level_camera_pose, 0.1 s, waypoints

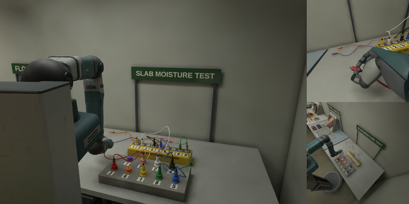R -294 539 1029, -52 63 58, 73 -2 68, 2, tips 18 33 108, 19 56 109, 6 44 63. Base. Camera 597, 0 25 97, 100 0 0
R426635507448563558573498568002t500500500i500500500m500500500 B500500500

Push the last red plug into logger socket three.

R431614508456573553567487573000t503526481i506475480
